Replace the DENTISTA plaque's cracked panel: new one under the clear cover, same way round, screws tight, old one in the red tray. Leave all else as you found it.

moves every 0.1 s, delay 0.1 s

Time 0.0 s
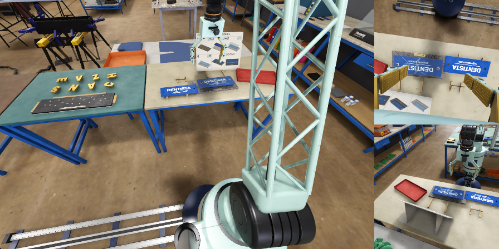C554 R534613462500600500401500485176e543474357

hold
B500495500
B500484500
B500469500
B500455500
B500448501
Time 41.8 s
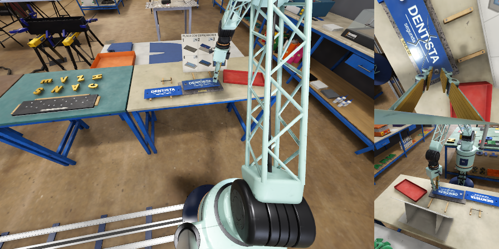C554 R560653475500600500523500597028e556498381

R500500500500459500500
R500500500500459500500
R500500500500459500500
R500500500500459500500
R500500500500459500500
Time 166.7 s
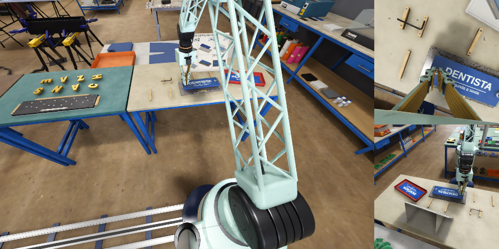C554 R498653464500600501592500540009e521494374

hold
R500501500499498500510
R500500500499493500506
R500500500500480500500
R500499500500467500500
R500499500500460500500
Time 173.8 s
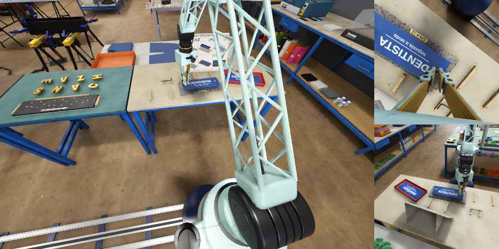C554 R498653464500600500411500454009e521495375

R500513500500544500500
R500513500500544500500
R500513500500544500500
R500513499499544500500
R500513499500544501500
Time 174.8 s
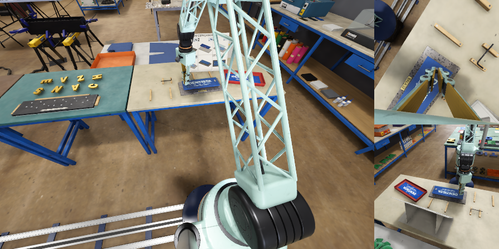C554 R498653465500600501453500588009e520495375

R498513499500544501500
R498513499500544500500
R498513500499543500500
R498513500499543501500
R498513500500544501500
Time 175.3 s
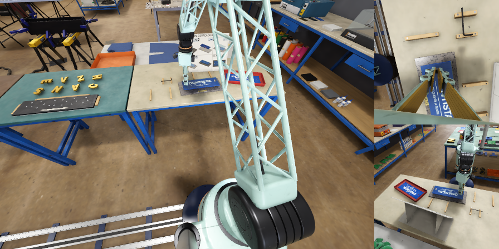C554 R499653464500600500527500596009e521495375

R498513501500544501500
R498513501500544500500
R499513501500544500500
R499510501500538500500
R499504500500526501500
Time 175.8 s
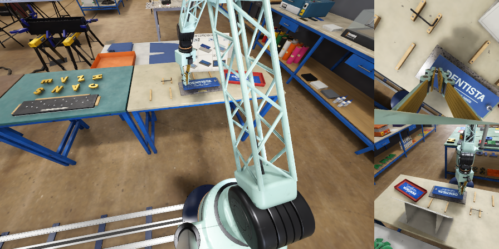C554 R498653464500600500585499552009e520495375

R500501500500515501500
R500500500500508500500
hold
hold
hold
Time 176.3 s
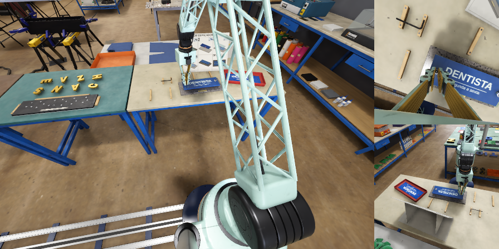C554 R498653464500600500592500540009e520495375

R500500500501500501518
hold
R500500500500500500500
hold
hold
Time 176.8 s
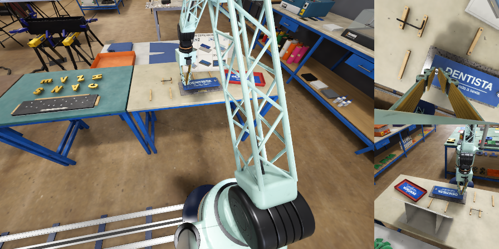C554 R498653464500600500592500540025e521494374

hold
hold
hold
R500496500
R501489501500499500500
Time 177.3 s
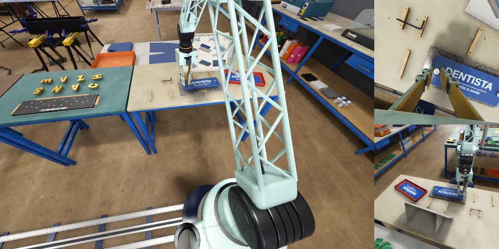C554 R498653464500600500592500540027e521494374

R503485501500493500500
R506488501500484500500
R509494501500475500500
R513496502500467500500
R515496503500463499500
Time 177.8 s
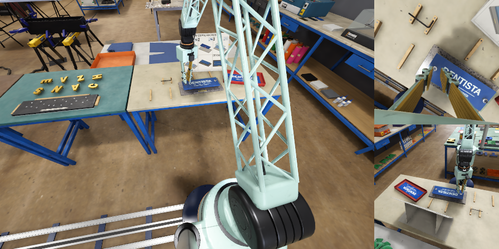C554 R502647464499600501573500569027e523491372

R515497503500461499500
R515498503500461500500
R515499503500461500500
R515499503500461500500
R515499503500461499500
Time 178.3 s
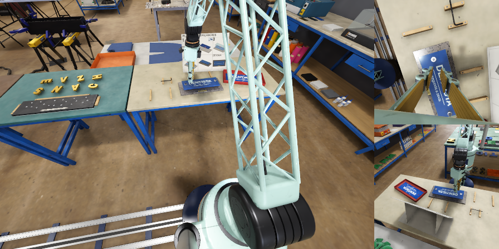C554 R510646466499600500509500600027e528491373

R516499503500461499500
R514499502500462499500
R514500502500462500500
R515500502500461500500
R516500503500461500500
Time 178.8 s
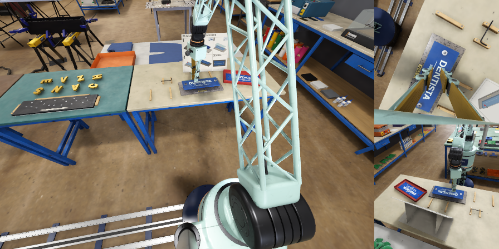C554 R518646467499600500441499581027e533491373

R515499503500461499500
R515499503500461499500
R515500502500461499500
R515500502500461500500
R515499503500461500500
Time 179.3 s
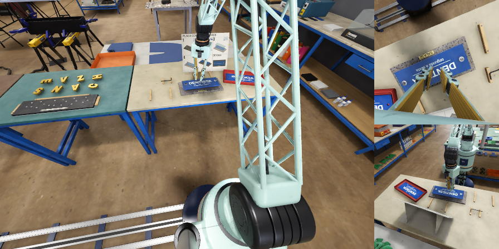C554 R526645469500600500402500521027e537491374

R515499503501461500500
R515500502501461500500
R515500502500461499500
R515500503500461499500
R514500503500461499500
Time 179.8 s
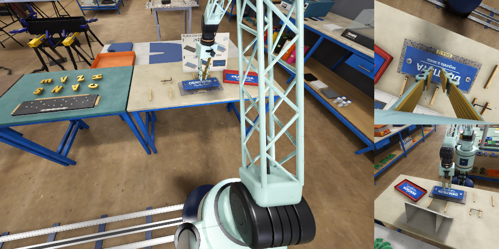C554 R534645470500600500413500451027e542491375

R515499503500461500500
R515499503500461500500
R516499503500462500500
R515499503501462500500
R514500503501461499500
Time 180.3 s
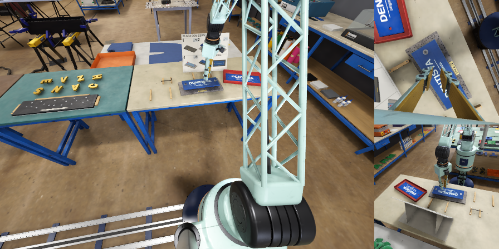C554 R542645472499600500467500406027e546492376

R515500503501461499500
R515499503500461499500
R516500503500462500500
R514500502500461500500
R515500502500461500500
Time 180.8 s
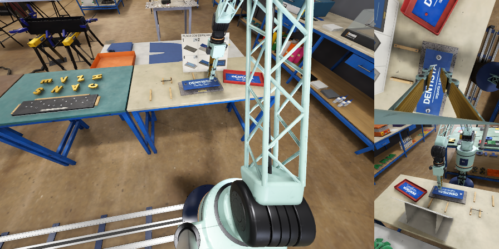C554 R549644473499600500538500407027e550492376

R515501503500461499500
R515501503501461499500
R514501502501461500500
R514501502500464500500
R513503503500468500500
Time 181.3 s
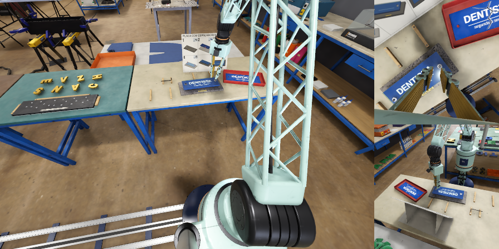C554 R557645474499600500589501455027e555493377

R510506502500476500500
R506508500500486499500
R502508500500494499500
R499505500
R500501500
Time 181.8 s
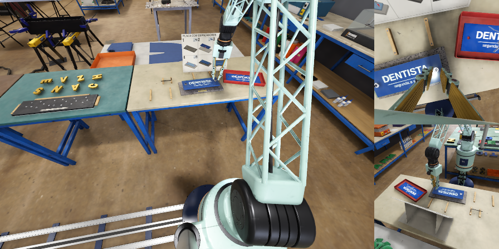C554 R560648475500600500598500478027e556495379

hold
hold
hold
R499506501
R499511502
R499513502501499500500
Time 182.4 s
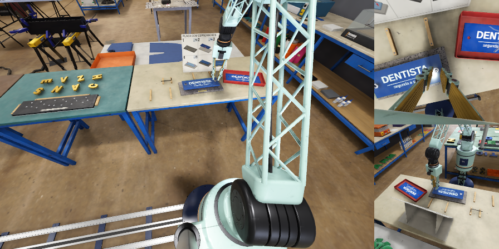C554 R560650475500600500597500478027e556497380

R500509501
R500504500
hold
R500500500
hold
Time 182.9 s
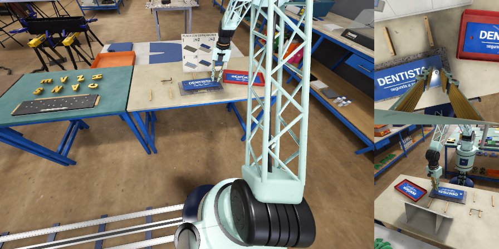C554 R560653476500600501598500479027e556498381

R500500500500503500473
R500500500500517500500
R500500500499532500500
R500501500499540500500
R500501500500542500500
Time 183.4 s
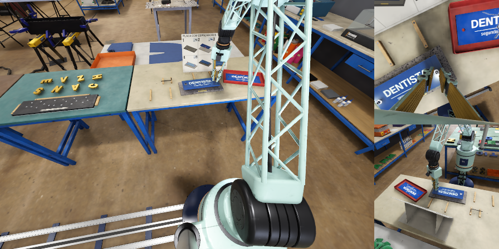C554 R560653475500600500582500443020e556498381

R500501500501542500500
R500501500500541500500
R500501501500540501500
R500501501500540501500
R500501500500541500500
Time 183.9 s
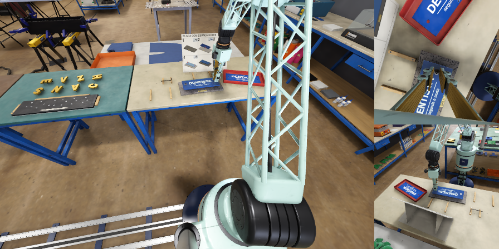C554 R560653476499600500520500402019e556498381

R500501501500541499500
R500501501500541500500
R500501501500541501500
R500501501500541501500
R500501501500541500500
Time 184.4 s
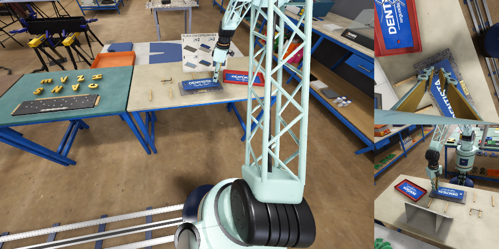C554 R560653476499600500447500415019e556498381

R500501501500541499500
R500501501500541500500
R500501501500541500500
R500501501500541500500
R500501501500540500500
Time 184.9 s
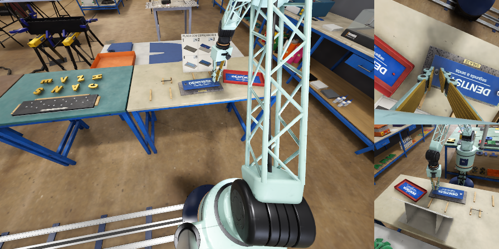C554 R560653475500600499403500476019e556498381

R500501501501541500500
R500501501501541500500
R500500501500541500500
R501500501500541501500
R501500501500541500500
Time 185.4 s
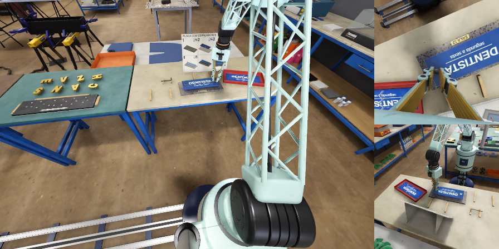C554 R560653475500600499413500549019e556498381

R500500501501541500500
R500499501500541500500
R500499501501541500500
R501499501500541500500
R501499501500541500500
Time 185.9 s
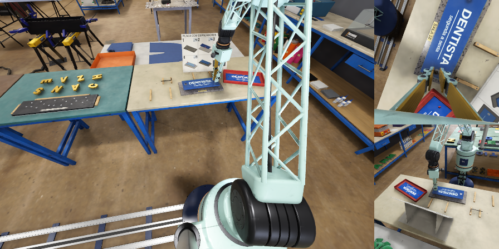C554 R560653476500600500471500596019e556498381

R501499501500541500500
R500499500501541500500
R500498500501541500500
R500498501500541500500
R501498501500541500500
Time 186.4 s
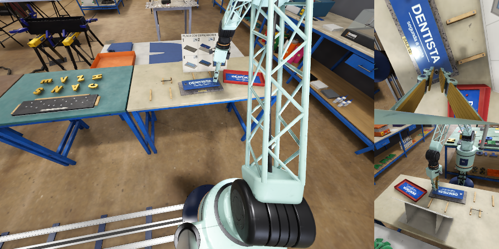C554 R559653475500600500545500589019e556498381

R501498501500541500500
R501498500500541500500
R500498500500541500500
R500498500500541500500
R500497500500538500500
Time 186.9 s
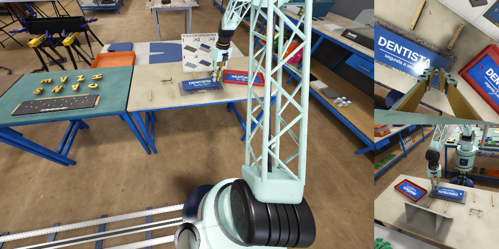C554 R559653475500600500594500533019e556498381

R501497500500524500500
hold
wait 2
R500500500500500500500
hold
hold
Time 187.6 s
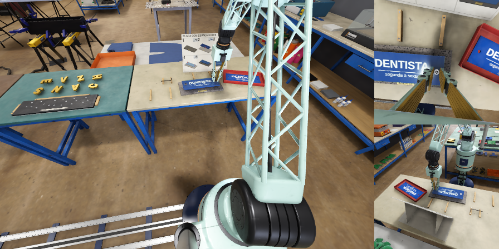C554 R560653475500600500599500513019e556498381

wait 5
R500499500500498500510
R500498500500493500507
R500498500500480500500
R500498500500467500500
R500500500500460500500
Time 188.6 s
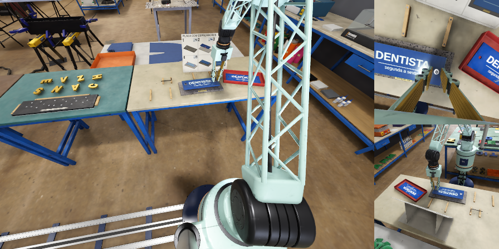C554 R560653476500600500592500539027e556498381

R500500500500459500500
R500500500500459500500
R500500500500459500500
R500500500500459500500
R500500500500459500500
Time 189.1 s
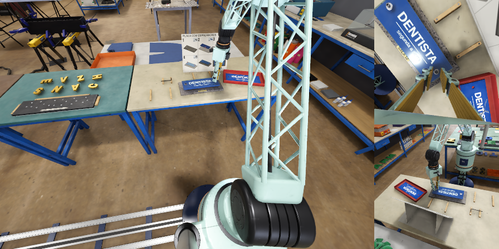C554 R560653476500600500540500592027e556498381

R500500500500460500500
R500501500500460500500
R500500500500460500500
R500500500500459500500
R500500500500459500500
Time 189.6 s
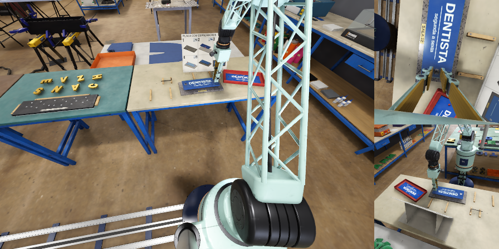C554 R560653476500600500466500594027e556498381

R500500500500460500500
R500500500500460500500
R500500500500459500500
R500500500500459500500
R500500500500460500500
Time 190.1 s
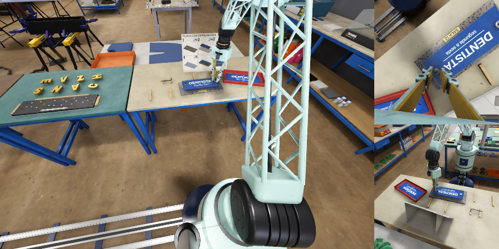C554 R560653476500600500411500545027e556498381

R500500500500460500500
R500500500500459500500
R500500500500459500500
R500500500500460500500
R500500500500460500500
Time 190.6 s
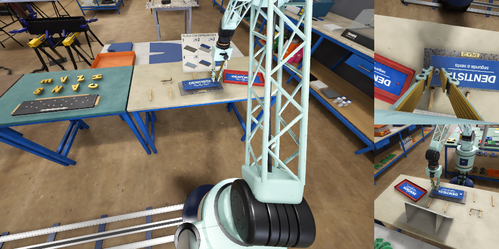C554 R560653476500600500404500472027e556498381

R500501500500459500500
R500500500500459500500
R500500500500460500500
R500500500500459500500
R500500500500459500500
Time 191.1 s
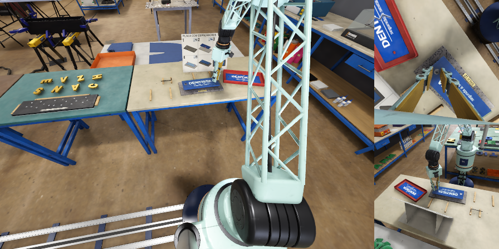C554 R560653476500600500450500414027e556498381

R500500500500459500500
R500500500500460500500
R500500500501460500500
R500500500500460500500
R500500500500459500500
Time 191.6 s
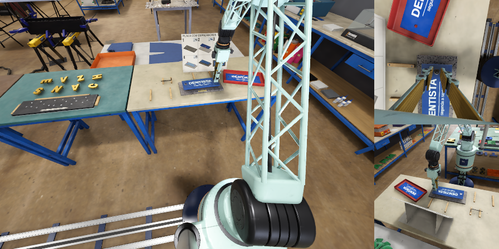C554 R560653476500600500523500403027e556498381

R500501501500459500500
R500500499500460500500
R500499500500460500500
R500500500500459500500
R500501500500459500500
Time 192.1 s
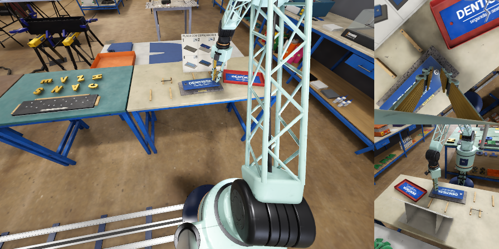C554 R560653476500600500583500445027e556498381

R500500500500462500500
R500500500500476500500
R500500500
hold
hold
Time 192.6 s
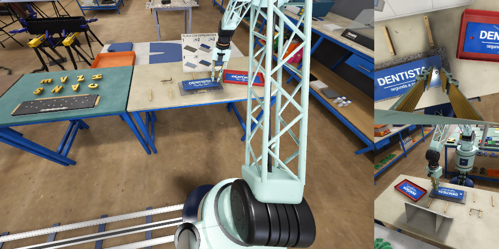C554 R560653476500600500598500478027e556498381

R500500500500517500473
R500500500500534500500
R500500500500542500500
R500500500500541500500
R500500500500541500500
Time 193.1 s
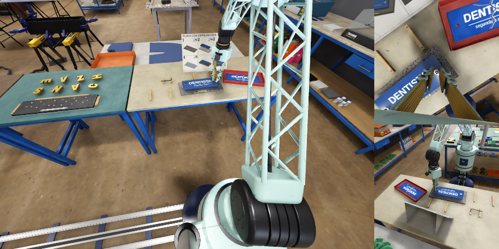C554 R560653476500600500572500431019e556498381

R500500500500541500500
R500500500500541500500
R500500500500541500500
R500500500500541500500
R500500501500541500500
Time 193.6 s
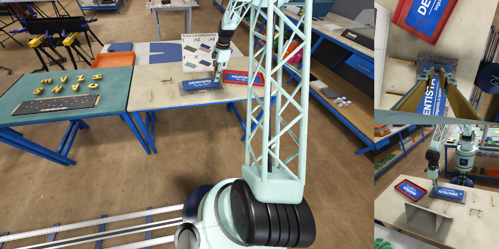C554 R560653475500600500505500400019e556498381

R500500501500541500500
R500500501500541500500
R500500501500541500500
R500500501500541500500
R500500501501541500500
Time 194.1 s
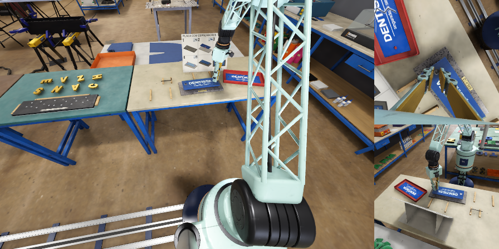C554 R560653475500600499434500425019e556498381

R500500501501541500500
R500500501500541500500
R500500501500541500500
R500500501500541500500
R500500501501541500500
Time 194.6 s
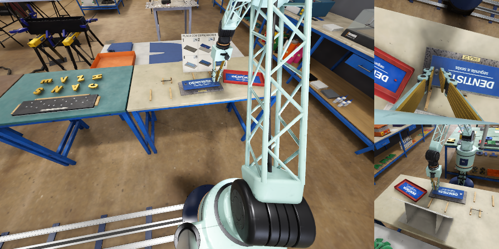C554 R560653475500600500400500491019e556498381

R500500501500540500500
R500500501500540500500
R500500501500541500500
R500500501501541500500
R500500501501541500500
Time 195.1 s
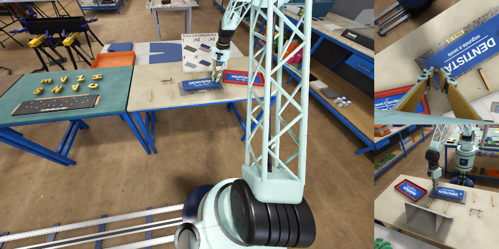C554 R559653475500600500421500562019e556498381

R500500501500541500500
R500500501500541500500
R501500501500541500500
R501500501500541500500
R501500501500541500500
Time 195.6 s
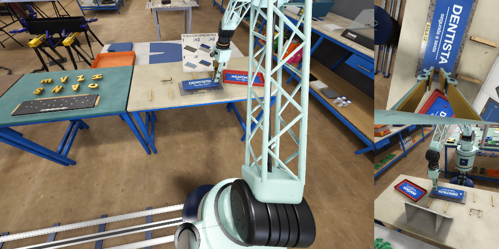C554 R560653475500600499486500599019e556498381

R500500501501541500500
R500500500501541500500
R500500500500541500500
R501500501500541500500
R501500501500541500500
